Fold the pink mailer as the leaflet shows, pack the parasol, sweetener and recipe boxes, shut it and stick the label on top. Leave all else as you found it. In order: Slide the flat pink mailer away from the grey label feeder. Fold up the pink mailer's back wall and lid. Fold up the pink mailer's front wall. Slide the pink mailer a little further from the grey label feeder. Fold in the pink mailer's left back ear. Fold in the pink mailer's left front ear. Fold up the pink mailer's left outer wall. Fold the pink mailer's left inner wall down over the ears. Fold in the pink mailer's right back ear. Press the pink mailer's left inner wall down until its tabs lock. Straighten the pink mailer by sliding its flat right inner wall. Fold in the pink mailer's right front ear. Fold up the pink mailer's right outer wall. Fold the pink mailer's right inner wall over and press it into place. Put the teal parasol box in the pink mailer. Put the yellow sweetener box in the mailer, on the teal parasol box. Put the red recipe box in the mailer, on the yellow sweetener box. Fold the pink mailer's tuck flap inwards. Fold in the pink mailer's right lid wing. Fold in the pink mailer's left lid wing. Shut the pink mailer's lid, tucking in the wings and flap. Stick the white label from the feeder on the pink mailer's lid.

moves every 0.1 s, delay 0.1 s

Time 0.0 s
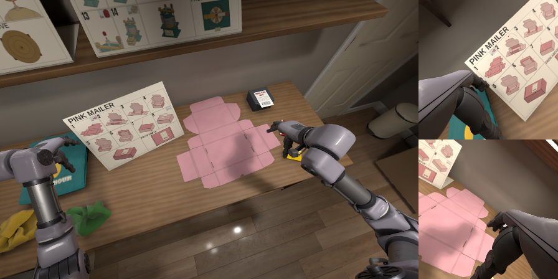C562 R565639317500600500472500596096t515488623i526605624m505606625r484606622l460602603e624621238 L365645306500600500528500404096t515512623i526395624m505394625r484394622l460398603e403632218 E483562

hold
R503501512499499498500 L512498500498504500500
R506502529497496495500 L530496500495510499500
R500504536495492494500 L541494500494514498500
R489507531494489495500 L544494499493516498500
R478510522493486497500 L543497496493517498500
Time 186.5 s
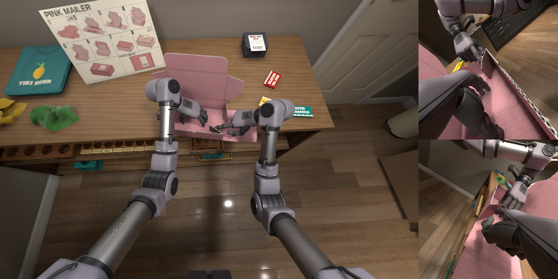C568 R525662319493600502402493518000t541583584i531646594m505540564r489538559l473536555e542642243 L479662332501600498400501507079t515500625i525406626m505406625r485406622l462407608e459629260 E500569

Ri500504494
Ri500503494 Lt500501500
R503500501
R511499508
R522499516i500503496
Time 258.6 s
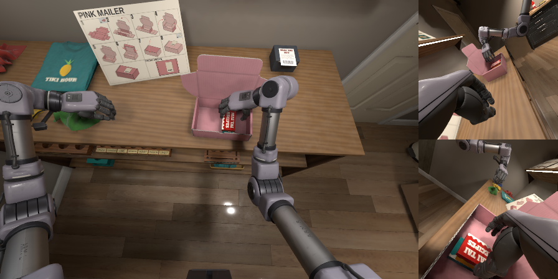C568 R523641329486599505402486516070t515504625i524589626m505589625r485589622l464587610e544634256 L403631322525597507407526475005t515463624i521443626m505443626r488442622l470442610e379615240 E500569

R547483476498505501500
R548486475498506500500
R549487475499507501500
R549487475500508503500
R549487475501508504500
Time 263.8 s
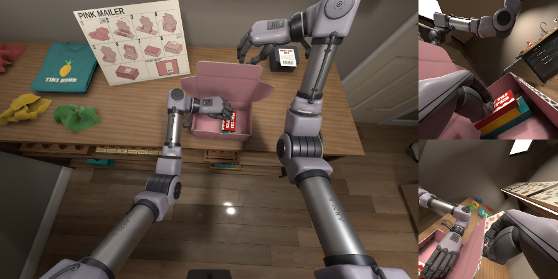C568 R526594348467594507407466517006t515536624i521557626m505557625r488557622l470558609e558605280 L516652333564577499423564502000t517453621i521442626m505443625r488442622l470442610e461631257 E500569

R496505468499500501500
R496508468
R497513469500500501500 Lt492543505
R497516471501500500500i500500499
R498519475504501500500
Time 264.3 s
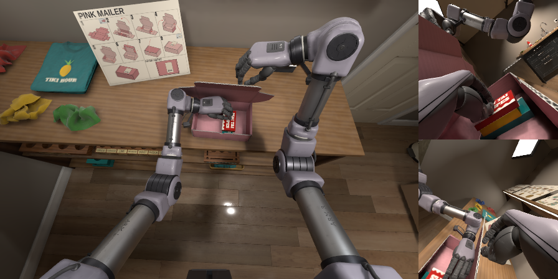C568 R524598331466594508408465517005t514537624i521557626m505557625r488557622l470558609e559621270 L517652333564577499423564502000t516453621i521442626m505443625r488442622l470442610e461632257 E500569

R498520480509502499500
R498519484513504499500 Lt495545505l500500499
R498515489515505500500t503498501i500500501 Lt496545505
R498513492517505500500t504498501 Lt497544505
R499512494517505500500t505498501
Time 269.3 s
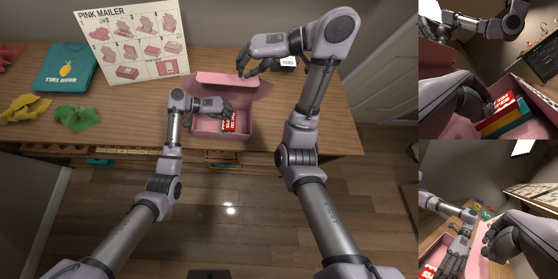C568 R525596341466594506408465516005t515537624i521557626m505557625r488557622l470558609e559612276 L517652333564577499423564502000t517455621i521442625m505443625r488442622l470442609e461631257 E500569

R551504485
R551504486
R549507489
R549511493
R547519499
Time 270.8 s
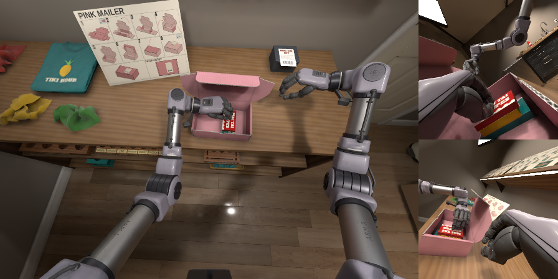C568 R569627344451587501425458551005t515537624i521557626m505557625r488557622l470558609e595618258 L517652333564577499423564502000t517455621i521442625m505443625r488442622l470442609e461631257 E500569

R489523526495509504500
R474513524
R463506513500501501500
R471502493501498501500 Lt493542504
R487502478501497501500
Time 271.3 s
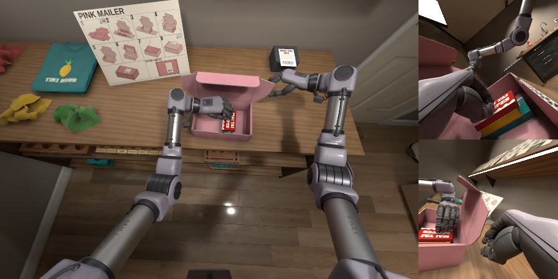C568 R557635352446584502433456560005t515537624i521557626m505557625r488557622l470558609e584622262 L517652333564577499423564502000t517455621i521442625m505443625r488442622l470442609e461631257 E500569

R495503471502494501500 L498514497
R491504471504492502500 Lt493542505
R486504476509492502500
R482503481514494501500
R480502486517497500500
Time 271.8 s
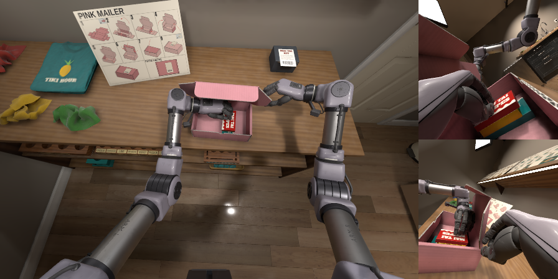C568 R553636341445583505428450548004t515537624i521555625m505557625r488557622l470558609e587628253 L517652334564577499423564502000t517456621i521443625m505443625r488442622l470442609e461631257 E500569

R480501490518500499500i500503500
R481500493514506498500i500505501
R482499496509513499500
R484498498504517500500i501507502 Lt492541505
R485498499501518500500
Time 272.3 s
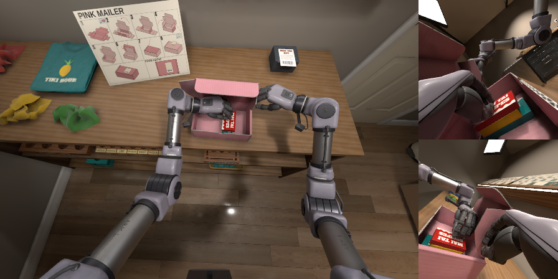C568 R545635339450581530431442543003t515537624i521556625m505554624r488557622l470558609e584637242 L517652334564577499423564502000t517456621i521443625m505443625r488442622l470442609e461631257 E500569

R485498500500518500500m500504501
R484498502501517500500m500506502
R489499501501512500500i500499500 Lt494541503
R496500500500503499500i500498500m500506503 Lt494541503
R503501500500494499500i500497500m500507503 Lt495540504
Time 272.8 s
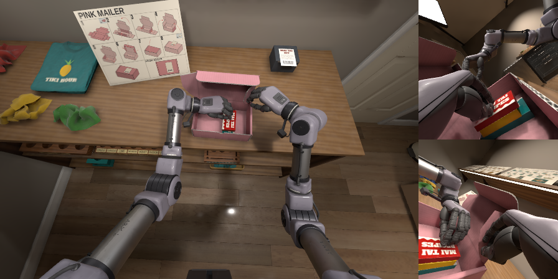C568 R540634340459580543445441559005t515537624i522559626m505554624r488557622l470558609e570645234 L517652334564577499423564502000t515455622i521443625m505443625r488442622l470442609e461631257 E500569

R508502500500486500500
R510502499499483500500m500506502 Lt495540505
R512502500498483500500m500504501 Lt495541505
R516502502495485501500 Lt495541505
R521501506491487502500m500502500
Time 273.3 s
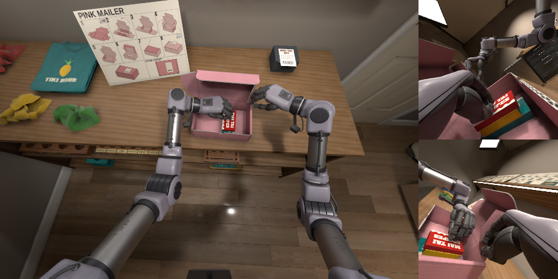C568 R544635340450581530432442544006t515537624i521557626m505559626r488557622l470558609e582639239 L517652334564577500423564502000t516456621i521443625m505443625r488442622l470442609e461631257 E500569

R524500508488489502500m500501500 Lt496542505
R524500509487492502500m500498499
R516500504491495501500m500497499
R506501500496498500500m500497499
hold
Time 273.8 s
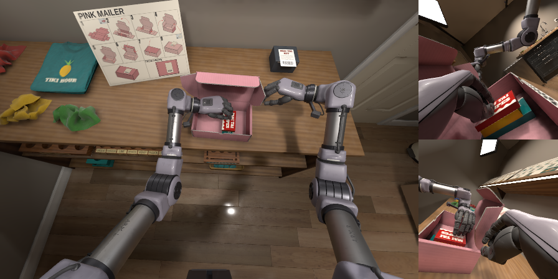C568 R554634342444583508427447543006t515537624i521557626m505558625r488557622l470558609e588628252 L517652334564577500423564502000t517456622i521443625m505443625r488442622l470442609e461631257 E500569

hold
R499501498
hold
R501501491 L495505493
R503501479 L491488487
R505502469 L481477484
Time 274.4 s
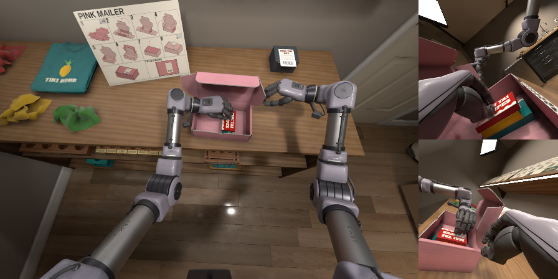C568 R555634339445583508427447544005t515537624i521557626m505557625r488557622l470558609e590629250 L516649332563577499423563501010t514468626i521443625m505443625r488442622l470442609e461632256 E500569

R505502466 L469475486t498528500
R506500468 L461477492t501499500
R506499469 L456480496t502475499
R498501472503499498500 L454486499499499501500t503472498
R484503480508497493500 L453490503499497503500t502479497
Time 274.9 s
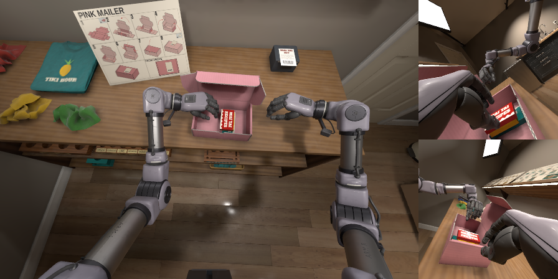C568 R558634324445583508427448543005t515537624i521557626m505557625r488557622l470558609e601630236 L499638328562578500422562501020t513478627i521443625m505443625r488442622l470442609e452636254 E500569

R473502487512495490500 L452493508500494504500
R468501490513495489500 L453495511500492505500
R463503492512496490500 L455497512499492505500
R455505497509497492500 L455498512499492506500
R448507504506497495500 L461498517497491505500
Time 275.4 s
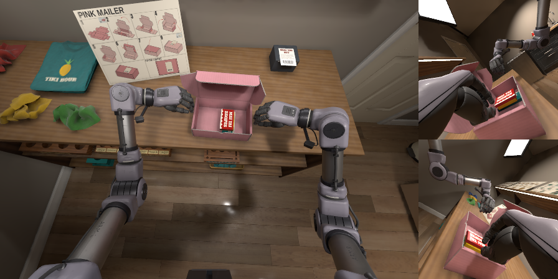C568 R543636318459588523416454528005t515537624i521557626m505557625r488557622l470558609e592638231 L474636333556583506418556491006t515464624i521443625m505443625r488442622l470442609e432635255 E500569

R445510510 L474497525492491503500
R449515515 L486497531488492501500
R455523518 L490497532487492500500
R466526515 L489498531487491500500
R482524508 L489498531487491501500
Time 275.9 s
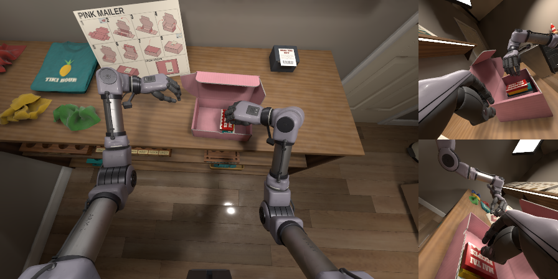C568 R515646325461589525414455524005t515537624i521557626m505557625r488557622l470558609e548646237 L462634348552585497419548466006t515464624i521443625m505443625r488442622l470442609e426624267 E500569

R498520503500501499500 L495499534489493501500
R503519502 L506502538493495500500
R501515502 L519504531496497500500
R499512500t499494502 L534503515
Rt499489504 L532503495501500501500
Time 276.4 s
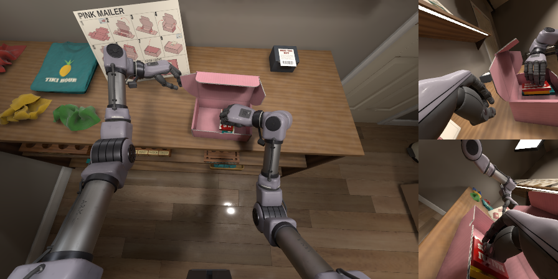C568 R515652327462589526414456525000t516546621i521557626m505557625r488557622l470558609e547646236 L465635363553584490422543454006t515464624i521443625m505443625r488442622l470442609e430608279 E500569

R500508498t498486505 L515502480501502500500
Rt498483505 L501502473502505498500
Rt498481505 L500502471502508497500
Rt498479505 L506504472506508497500
Rt498478506 L511503476511507497500i500501500
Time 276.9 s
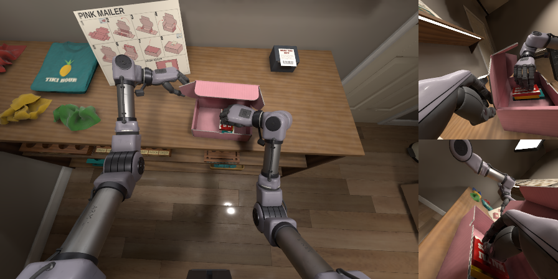C568 R515652327462589526414456525000t516546621i521558626m505557625r488557622l470558609e547646236 L472635352554584489420546462006t515464624i521443625m505443625r488442622l470442609e434618273 E500569

Rt498476506 L515503480515504497500
Rt498475506 L517502485517502497500
Rt498474505 L518501488516498498500i500495501
Rt498473505 L518500490511491499500i501492502
Rt497472505 L517500492507485499500i501491503
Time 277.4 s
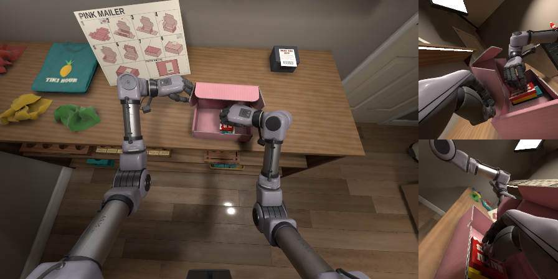C568 R514651327462589526414455524000t516543622i521557626m505557625r488557622l470558609e547646236 L480635346556582514422557476002t515464624i521447624m505446624r488442622l470442609e438633259 E500569

Rt497471505 L517499494503483499500i501492503m500497502
Rt498471504 L517498497501482500500i501493502m500496502
Rt499472503 L515498499500481500500
Rt500471503 L512499499500485500500m500496502
Rt500471504 Lm500495502
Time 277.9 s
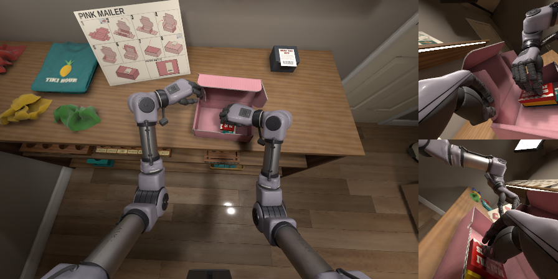C568 R514651327462589526414455524002t514540623i521557626m505557625r488557622l470558609e547646236 L486634345550581532432559456006t515463624i522440626m505445625r488442622l470442609e450640248 E500569

Rt501470504 L501501500500502501500i500500501
L495501501500510501500i500501500
Rt501470504 L492502501500516500500i500503499m500495501
Rt502470504 L490502501499517500500i500503499
Rt502470504 L487502503497516500500i500502499
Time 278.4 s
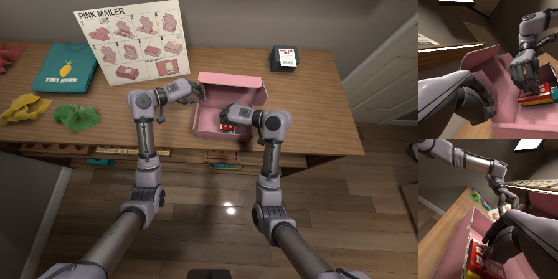C568 R514651327462588527414455524003t514539624i521557626m505557625r488557622l470558609e547646236 L483635346553581524426558467007t515463624i521441626m505442625r488442622l470442609e444637253 E500569

L483501507493514500500
L479501511489512500500m500499501
Rt502469503 L477500513486509500500m500501500
L480500510488506501500m500503499
L490500504494503501500
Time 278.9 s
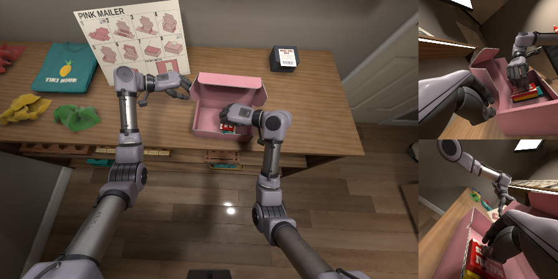C568 R514651327462588527414455524004t515539623i521557626m505557625r488557622l470558609e547646236 L474635350556583500420554472007t515463624i521443625m505441626r488442622l470442609e434626266 E500569

hold
Lm500501500
L500501498
R507503492t502464503i501505500m500505500r500505500l499506500 L499496499499500499500t500504500i500496500m500496500r500496500l499496500
R517486486t502458502i501509500m500508500r499509500l499507500 L497487499498501496500t500508500i501492500m500492500r499493500l498492500
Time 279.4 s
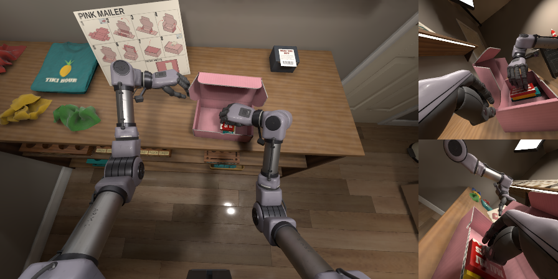C568 R514651327462588526414455524004t515538623i521557626m505558625r488557622l470558609e546646236 L473635351556583496420553472006t515464624i521443625m505443625r488442622l470441609e433622269 E500569

R529473483t502456500i501511500m500511500r499509500l498508500 L496479500498502494500t500511500i501490500m500489500r499491500l498490500
R538471484t502468496i501511500m500511500r499510500l498509500 L496477502499502494500t500511500i501489500m500489500r499491500l498491500
R543472485t499504499i501511500m500511500r499510500l498511500 L496475503498501494500t500511500i501489500m500489500r499490500l498490500
R546476485t498516500i501511500m500511500r499511500l497513500 L496476503498502494500t500511500i501489500m500489500r499489500l498490500
R549480487t497515500i501511499m500511500r499512500 L495477502498502494500t500511500i501489500m500489500r499489500l498489500
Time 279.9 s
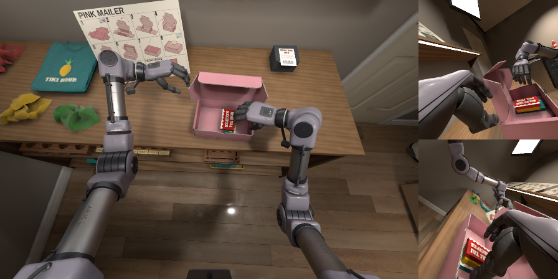C568 R531637320463589526414456525060t517499624i523574626m505574625r487573622l466574609e567645235 L471623351563577492424559472038t515479624i523427625m505426625r487428622l466426609e429618273 E500569

R551483491t498504500i501511500m500511500r499512500l498510500 L495477502498502494500t500512500i501490500m500490500r499488500l498492501
R552485494t499495500i501511500m500511500r499512500l498510500 L496476502498502494500t500512500i501490500m500490500r499488500l498492501
R552487496t500491500i501511500m500511500r499511500l498510499 L496476502498502494500t500511500i501489500m500489500r499489500l499493499
R544485504498500504500t500489500i501510500m500511500r499511500l498508497 L497482502499501495500t500511500i501489500m500489500r499489500l498492498
R531480517494500509500m500507500l499506498 L497491501t500508500i501492500m500492500r499492500l498492497
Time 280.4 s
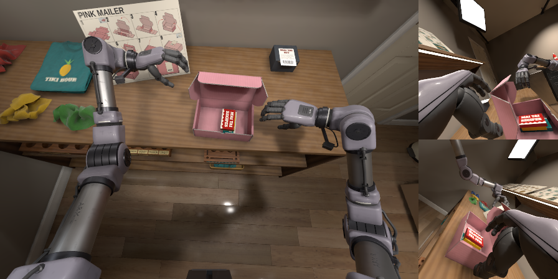C568 R560628316461589524414455525079t515500624i525594626m505594625r485594622l463591608e612624226 L469609352571569487430567473077t515499624i525407625m505407626r485407622l463410609e425610277 E500569

R516477528492501513500 Lt500505500
R503478533491501515500i500501500 Ll499497499
R498479533490501515500
R497478533490501515500
R498479533490501515500
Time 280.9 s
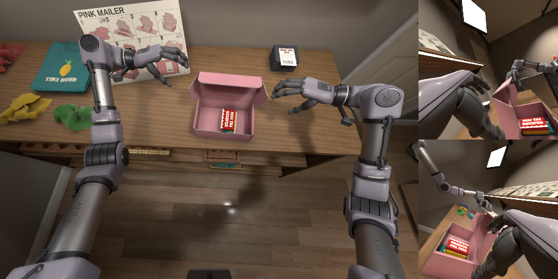C568 R563617330441580512427441534086t515496624i525597626m505597625r485598622l462594607e607622241 L469609352572569487431567473086t515504624i525403625m505403626r485403622l462405607e425610277 E500569

R497479533490501515500
R497484526493501511500
R498492512497500505500
R500499502
hold
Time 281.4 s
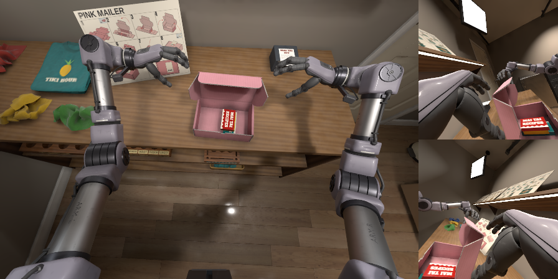C568 R561609342427568503439433542086t515496624i525597626m505597625r485598622l462595607e599617256 L469609352572569487431567473086t515504624i525403625m505403626r485403622l462405607e425610277 E500569

hold
hold
hold
R501501501
hold
hold
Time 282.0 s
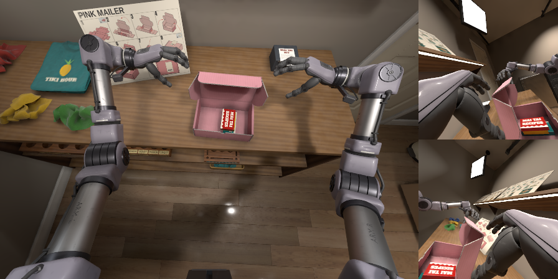C568 R561609342427569504439433542086t515496624i525597626m505597625r485598622l462595607e599617256 L469609352572569487431567473086t515504624i525403625m505403626r485403622l462405607e425610277 E500569

hold
R486500501 L515501498
R473501503 L529501496
R467501503 L535501495
R467501503 L534502496
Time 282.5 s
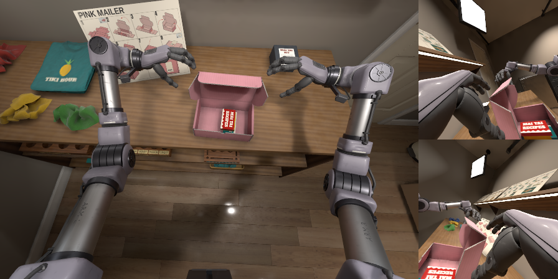C568 R554609343427569504439433542086t515496624i525597626m505597625r485598622l462595607e595619257 L476609351572569487431567473086t515504624i525403625m505403626r485403622l462405607e429612276 E500569

R473502502 L528502497
R480503502 L520503497
R483504502 L517504497
R483504502 L517505498
R484505502 L517506499
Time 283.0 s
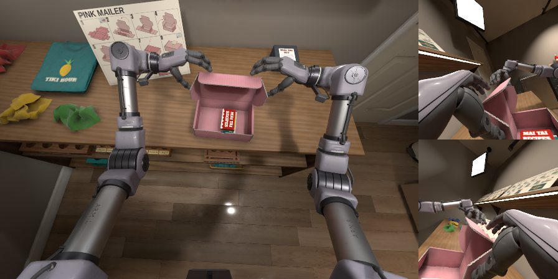C568 R542611344427569504439433542087t515496624i525597626m505597625r485598622l462595607e586623259 L489611350572569487431567473086t515504624i525403625m505403626r485403622l462405607e438616275 E500569

R485507501501501500500 L515508498
R490511495505501500500 L508511492505500500500
R494514487509500499500t501502500 L502513485510500499500
R497514481513500499500 L499513480513500498500
R497510479515500499500 L498511480514500498500t501498501
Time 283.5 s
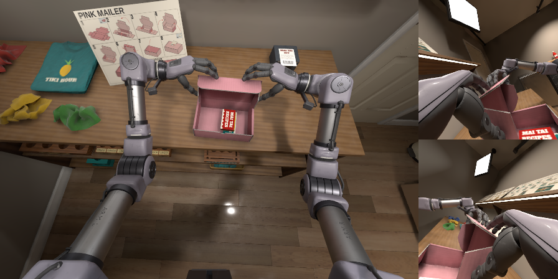C568 R536616341428569510438430536087t515496624i525598625m505597625r485598622l462595607e582628256 L493615346572569493431570480087t515505624i525402625m505403626r485403622l462405607e442621271 E500569

R498509479515500498500 L498510480514500498500
R497509479514500498500i500498500 L498510480514500498500i500502501
R497511480514500499500 L498511480514501498500
R498513481514500499500i500497500 L499512481514501498500t501499500i500503501
R498514482515499498500i500497501 L499514482515500498500l500501500
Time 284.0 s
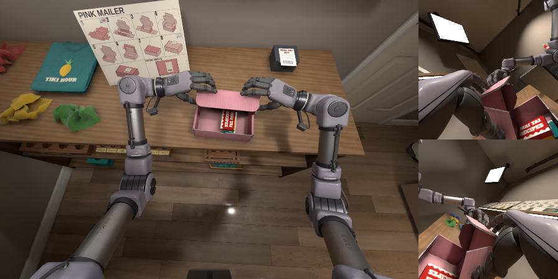C568 R535620332430565529437425517087t515496624i525599625m505597625r485598622l462595607e587635242 L492620336574566511434575499087t515504625i525401625m505403626r485403622l462405607e440633259 E500569

R498515482515499498500 L498515482515500498500t500495501i500504501m500501500r500503500l501503501
R498515483514500498500i500496501 L498515483514500499500t500493502m500502500r500505500
R499516484514500498500 L497516484514500499500t501493501
R501517485515500498500 L497517485514500498500i500504501l500498499
R501517486514500499500t501501501i500496501 L496517487514500498500t501496500m500502500
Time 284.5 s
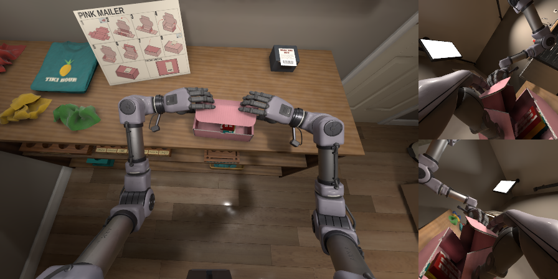C568 R535627323432558545434425497086t515496624i525598625m505597625r485598622l462595607e591639230 L491627328576558528436575519083t514501625i525403626m505403625r485407622l463411609e438641247 E500569

R501511491508500499500 L497511492509500499500t501498500i500504500
Li500504500m500503500r500501500
Lt501498500l499497499
R500500501500500500500 Lt500498500m500502500r500502500l499498499
Rt500503500i500498500m500499500r500498500l500499500 Lt499500500i500502500m500501500
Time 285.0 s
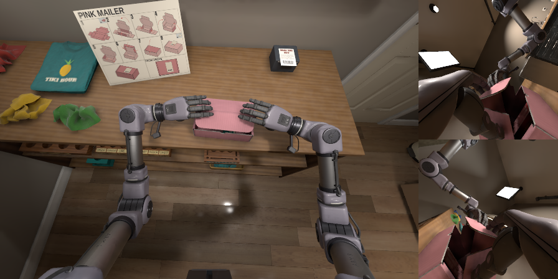C568 R535631321433554551433427489086t516496625i525597626m505597625r485598622l462595607e594640224 L490631326577554534437573527080t515500625i525404626m505404625r485408622l463412609e436644242 E500569

Rt499507501i500497500m500498500r501494500l501497501 Lt500501500i500501500
R501498500 Lt500502500
R510486496496501501500t500506501i500495501m500498500r500496500l500499500 Li500501500
R518474491491501501500m500498500r500498500 Li501500500m500501500
R516475489487502502500t500504500m500498500
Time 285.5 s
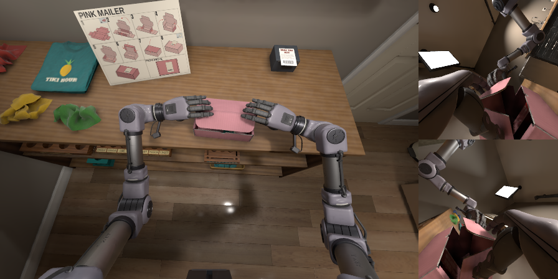C568 R539626319433556548433426494076t515503626i525593626m505595625r485591622l464587610e601635223 L490631326577554534437573527083t515502625i525404625m505404625r485409622l464414610e436644242 E500569

R508481490484503503500t500504500i500499500m500498500r500499500
R503486490482503503500t500494499i500503499l500501500 Lt501500500
R503487491481503503500t500496499i500500499m500496500r500496500l501497500
R504488491482503503500t500500499i500496499m500493500r501493500 Lm500501500
R501489491482503503500t500507499i499491500m500490500r500495500
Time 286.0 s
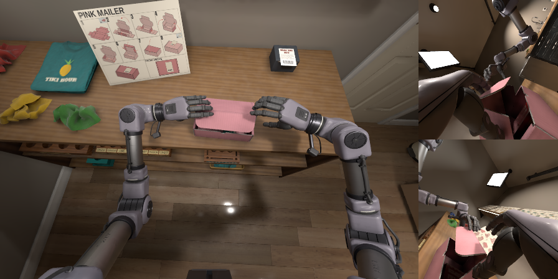C568 R542618314432565534437425519076t515501625i525592626m505591625r486588622l464584610e608630221 L490631326577554534437573527084t515503625i525403625m505404625r485409622l464414610e436644242 E500569

R491491493484503503500t500510500i499490500m500495500r500495500l500498499
R480495496486503502500t500509500i499495500m500495500r500495500l501497499
R482498498t500504500i500495500m500496500
Rt500503500r500498500
R500500500500500500500t500512499i499492500m500497500
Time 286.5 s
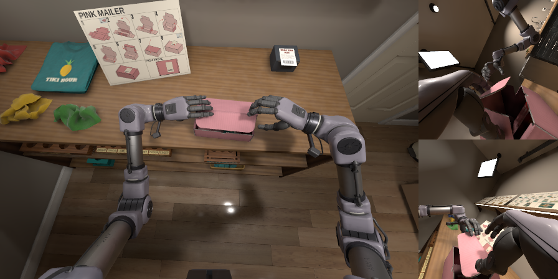C568 R536615311431569522441429538053t515512625i524581625m505580625r486580622l465580609e604633222 L490631326577554534437573527085t515503625i525403625m505404625r485409622l464413610e436644242 E500569

Rt500499500i500499500m500499500
Rt500499500
Rt500495500m500501500 L500500500
R501499499t500499500
R495499499499500500500i500501500 Lt499500500
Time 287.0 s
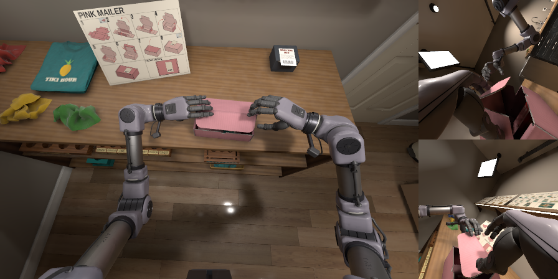C568 R536615311431569522441429538051t515514624i523579625m505580625r486580622l465580609e604633222 L490631326577554534437573527085t515503625i525403625m505404625r485409622l464413610e436644242 E500569

R475503501
R459507504496501500500
R460507506490502500500 Lt501499500
R472505507484504500500
R482504507482504500500 Lt501501500i500499500m500499500r500495500l499494498
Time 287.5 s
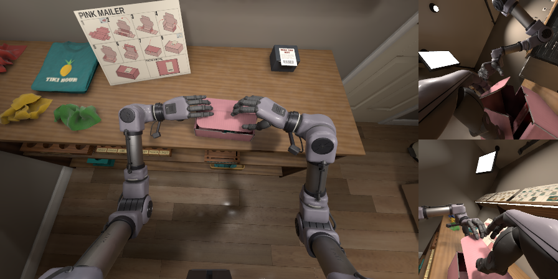C568 R522618312431571516442433546051t515514624i523580625m505580625r486580622l465580609e581644227 L490631326577554534437573527084t515503625i525403625m505403625r485409622l464413610e436644242 E500569

R484504507481504500500 Lr499493500
R485505507482505500500 Ll498493497
R487506507484504500500 Ll499495498
R494510508491502500500 Li500501500
R500513509
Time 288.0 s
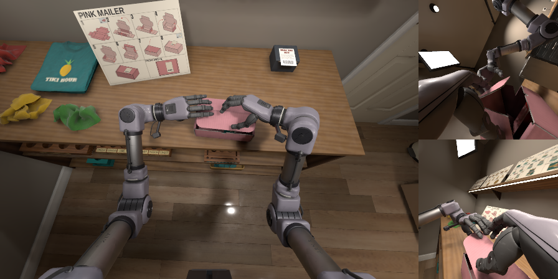C568 R514621315431572498446451569051t515514624i523580625m505580625r486580622l465580609e559646235 L490631326577554534437573527087t515504625i525402625m505402625r485403622l462406607e436644242 E500569

R502515509499500500500
R501514507499500500500
R501510504
Rm500498500
Rt498500500
